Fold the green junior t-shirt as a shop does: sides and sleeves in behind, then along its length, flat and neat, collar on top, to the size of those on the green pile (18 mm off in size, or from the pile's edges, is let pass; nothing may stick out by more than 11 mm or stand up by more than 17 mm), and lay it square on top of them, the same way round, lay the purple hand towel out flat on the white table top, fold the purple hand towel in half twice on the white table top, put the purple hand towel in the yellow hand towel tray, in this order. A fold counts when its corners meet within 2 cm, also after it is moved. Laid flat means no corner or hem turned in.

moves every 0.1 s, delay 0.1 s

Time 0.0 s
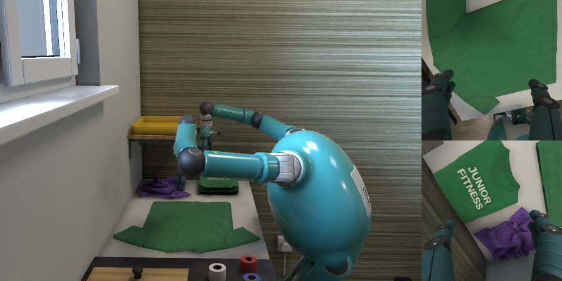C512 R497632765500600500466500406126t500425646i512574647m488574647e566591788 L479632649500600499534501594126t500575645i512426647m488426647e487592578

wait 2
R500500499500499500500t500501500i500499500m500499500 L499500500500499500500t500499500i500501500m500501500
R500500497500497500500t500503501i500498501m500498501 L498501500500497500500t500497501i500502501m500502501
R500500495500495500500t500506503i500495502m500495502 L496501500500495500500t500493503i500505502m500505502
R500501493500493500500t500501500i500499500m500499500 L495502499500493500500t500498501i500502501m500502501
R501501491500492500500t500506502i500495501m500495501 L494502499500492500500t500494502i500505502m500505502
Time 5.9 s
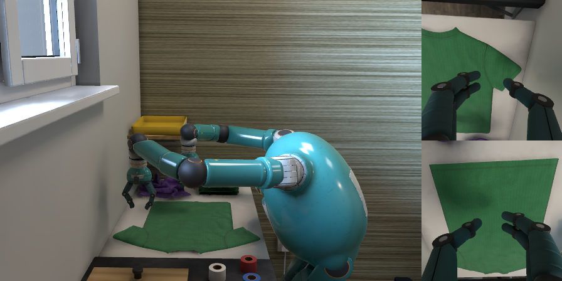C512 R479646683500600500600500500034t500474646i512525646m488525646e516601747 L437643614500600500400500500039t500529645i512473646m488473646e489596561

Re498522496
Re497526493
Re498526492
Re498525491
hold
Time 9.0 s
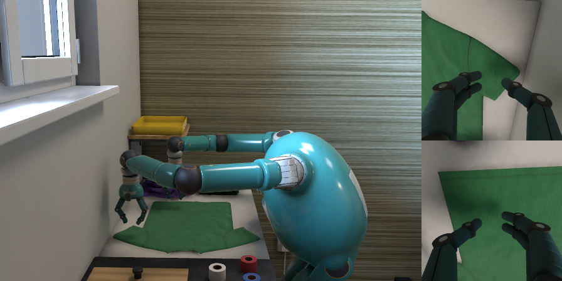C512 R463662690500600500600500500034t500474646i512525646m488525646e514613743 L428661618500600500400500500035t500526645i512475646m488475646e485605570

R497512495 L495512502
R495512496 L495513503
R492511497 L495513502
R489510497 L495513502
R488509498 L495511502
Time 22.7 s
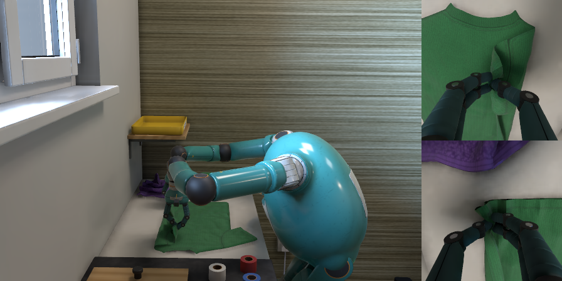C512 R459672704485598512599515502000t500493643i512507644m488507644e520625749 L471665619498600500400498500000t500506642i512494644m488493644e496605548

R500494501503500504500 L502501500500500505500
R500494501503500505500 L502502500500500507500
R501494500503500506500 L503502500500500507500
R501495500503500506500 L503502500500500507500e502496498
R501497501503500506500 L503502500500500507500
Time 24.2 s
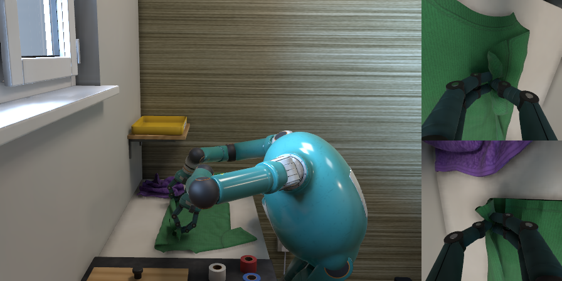C512 R462669705454588512589546503000t500493643i512507644m488507644e529629760 L475669620460592500408460500000t500506642i512494644m488493644e498607546

R504503500498500504500 L503504500500500505500
R503503500498500503500 L502503500500500504500
R503502500499499502500 L501502500
R502501501 L500501500500500501500
R500501501500500501500 L500501500500500501500
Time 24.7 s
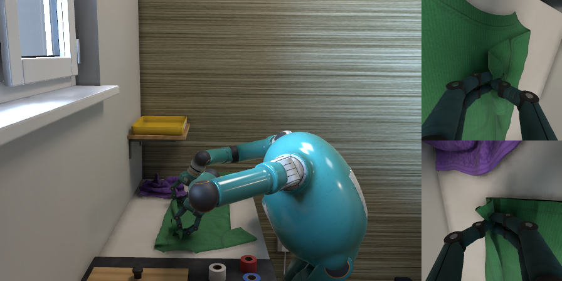C512 R464670705449585509586551503000t500493643i512507644m488507644e532630762 L476671620454589500411454500000t500506642i512494644m488493644e498609546

hold
R500500500
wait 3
R500501500 L501501500
R500502500
R499504500 L501502500
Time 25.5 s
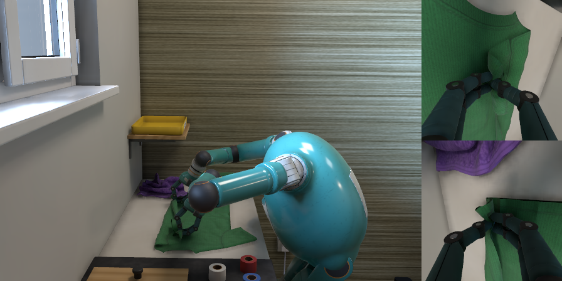C512 R464670705448585509585552503000t500493643i512507644m488507644e533631763 L476671620453588500412453500000t500506642i512494644m488493644e497610546

R499504500 L501502500
R499503500 L501502500
R500502500 L501502500
R500502500t500515493i500490496m500490496 L501501500t500487493i500510496m500511495
Rt500512494i500492497m500491497 L501500500t500490495i500507497m500509497
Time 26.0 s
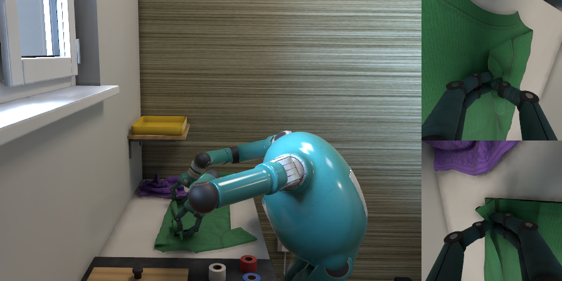C512 R464672705448585509585552503000t500493643i512507644m488507644e533631762 L477672620453588500412453500000t500506642i512494644m488493644e497610546

R500500500t500510496i500494498m500493498 L501499500t500491496i500506498m500508497
R500499500t500506497i500496499m500495499 Lt500494498i500503499m500505499
R501498500t500505498i500498500m500497499 L500499500t500502501i500497501m500498501
Rt500502499i500499500m500499500 L500499500t500507502i500494502m500494501
Rt500496501i500504501m500504501 L501499500t500510502i500492502m500492501
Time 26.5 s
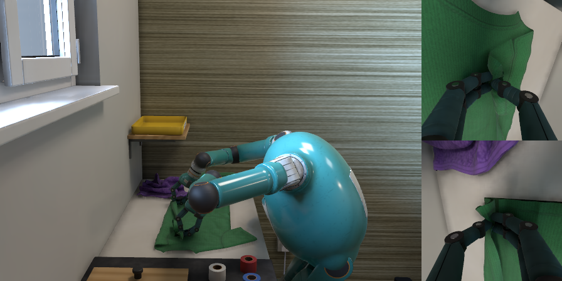C512 R464672705448585509585552503000t500493643i512508645m488508645e533631762 L477672620453588500412453500000t500506643i512493645m488493645e497610546

R500499500t500492502i500507501m500506501 L501499500t500509502i500493502m500493501
Rt500491502m500507501 Lt500506501i500494501m500495501
R501499500t500492501i500506501m500506501 L500499500
R501499500i500504501 L501499500t500503500i500496500m500496500
Rt500496500i500504500m500504500 L501498500m500497500
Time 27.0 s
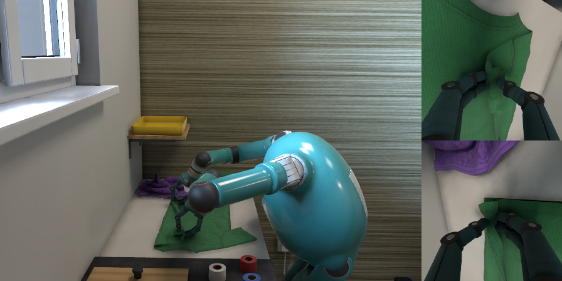C512 R464671705448585509585552503014t500484645i512515646m488515647e533631763 L477671620453588500412453500016t500517646i512484647m488484647e497610546

R500499500t500496500i500504500m500504500 Lt500504500i500497500m500496500
R501498500
L500499499t500502500i500498500
hold
Ri500501500
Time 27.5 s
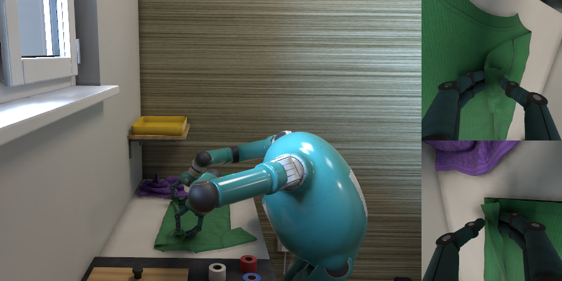C512 R464671705448585509585552503023t500479645i512519646m488519647e533631763 L478671620453588500412453500024t500521645i512481647m488480647e497610546

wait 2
R499499500500500499500m500501500 L500500501500500499500
R499499500501500498500t500498500i500502500m500502500 L499499501t500502500i500498500m500498500
R498499500501501497500 L497498501500500497500
R497499500501501495500t500497500i500503500m500503500 L495497501500500495500t500504500i500496500m500496500
R497498500502501493500 L494496502500500493500
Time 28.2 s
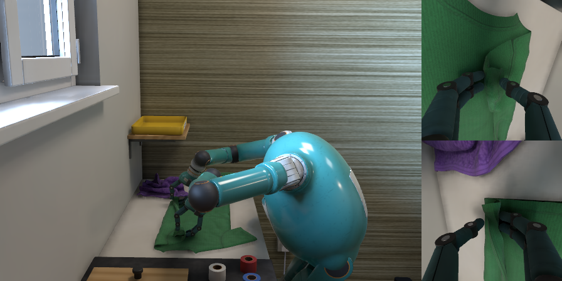C512 R464670705450586510587550503026t500478645i512521647m488521647e532630762 L477670620455589500411455500027t500522645i512479647m488479647e497609546

R497498500502501491500t500497500i500503500m500503500 L494496503500500492500t500504500i500496500m500496500
R496498500502501491500 L494497502500500492500t500504500i500496500m500496500e498492503
R496499500503501491500t500497500i500503500m500503500 L494498502500500492500m500496500
R498499500503501491500 L494498502500500492500t500505500i500495500m500495500
R498499501502501491500t500496500i500504500m500504500 L495499502500500492500
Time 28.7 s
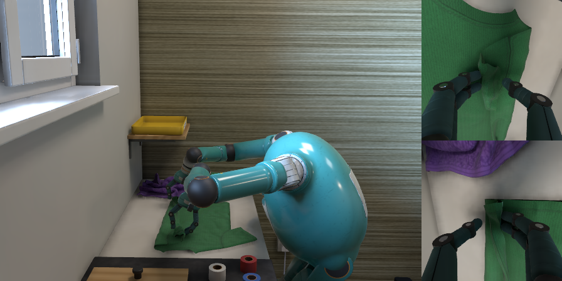C512 R462670705465592515594535503033t500474645i512525647m488524647e526627756 L474669621469595500405469500037t500528645i512474647m488474647e497606547

R498500501502501490500t500497500i500503500 L496500502500500492500t500505500i500495500m500496500
R499500500502501490500t500496500i500504500m500504500 L497501502500500491500m500497500
R500502499501501491500e491491490 L497502501500500491500t500504500i500496500m500496500
R499503500501501491500t500497500i500503500m500503500e491487492 L497504501500500492500t500503500i500497500m500496500
R499503501501501490500 L497505501500500492500t500504500i500496500m500495500
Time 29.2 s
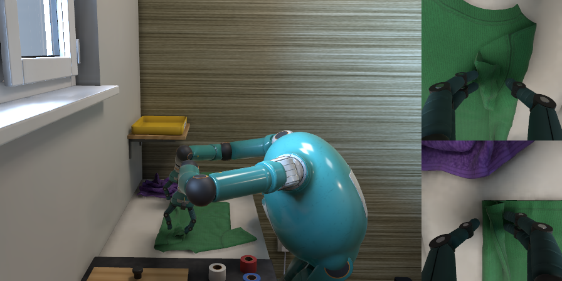C512 R462670706484597519599516502043t500469645i512530647m488529647e520622750 L472669622486599500401486500049t500534645i512467647m488468647e495606549

R500504500501501491500t500497500i500503500m500503500e492491490 L497506501500500492500i500496500
R500503500501501492500t500498500e493489492 L498505501500500493500t500503500m500497500
R500502500501501494500 L499505500500500494500t500503500i500497500m500497500
R500502500500500496500 L500504500500500496500m500498500
R500501500500500498500 L500502500
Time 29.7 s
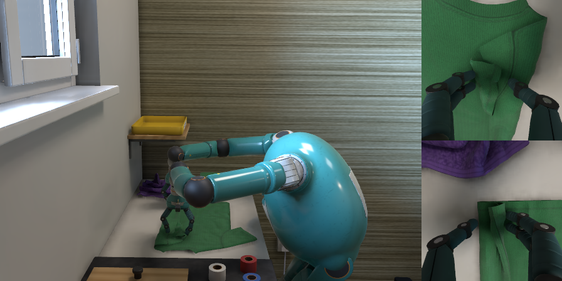C512 R462672706499598521600501500049t500466645i512532647m488532647e516619745 L471672622499600500400499500058t500538645i512463647m488463647e494608551

Re499494500
R501500500 L501501500
R502500500e500492502 L503500500
R504501500e501493503 L505500500
R505499500500500500500 L506500500
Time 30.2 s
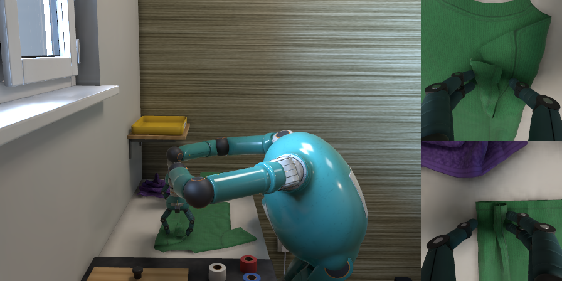C512 R463672706500598521600500500049t500466645i512533647m488532647e516616746 L472672622500600500400500500060t500539645i512462647m488462647e494608551

R506500500 L508501500
R507501501 L509500499
R508500501 L510500499
R509500500 L511500500
R509500499 L512500501
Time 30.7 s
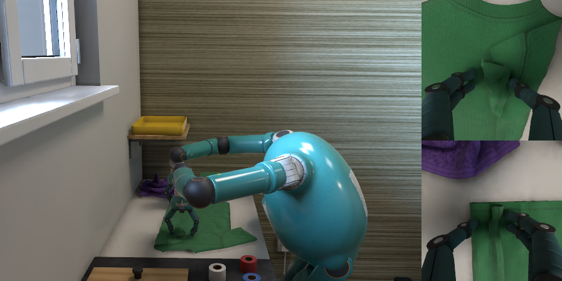C512 R467672706500598521600500500049t500466645i512533647m488532647e518616749 L477673622499600500400499500060t500539645i512462647m488462647e495608550

R509500500 L512500500500500499500
R508500501 L511500500
R508501500 L511501500
R509501499 L511501500
R509500500 L511500499
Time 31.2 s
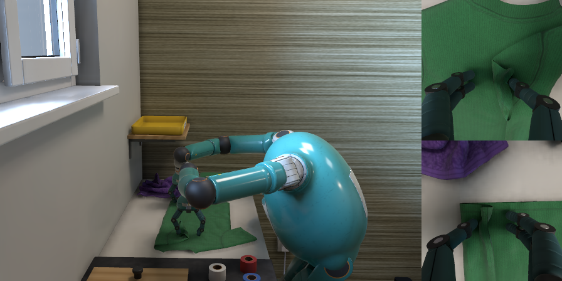C512 R471672706500598521600500500049t500466645i512533647m488532647e519616751 L483673622500600500400500500060t500539645i512462647m488462647e495608549

R508500500e502494505 L511500500
R508500500e501491505 L512500500
R509500500e502492505 L512500500
R509500500 L511500500
R508500500 L511501500
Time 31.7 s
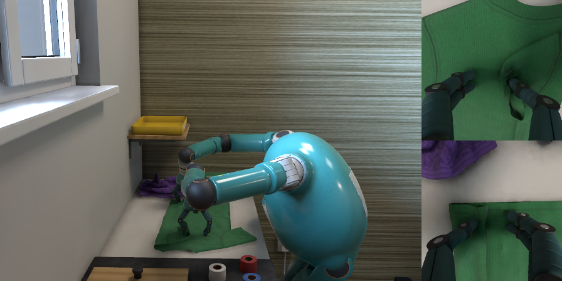C512 R476672706500598521600500500049t500466645i512533647m488532647e520614753 L489673622500600500400500500060t500539645i512462647m488462647e496608548

R509502500 L512502500
R509501500 L511501500
R508500500 L510500500e500497500
R506500500 L508500499
R505500500 L506500500
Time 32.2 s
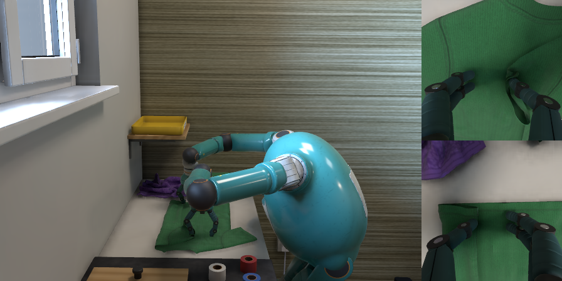C512 R481673706500598521600500500049t500466645i512533647m488532647e522613756 L495673622500600500400500500060t500539645i512462647m488462647e496608548

R504501500 L505501500
R502500500 L504500500
R502500500
L501500500
hold
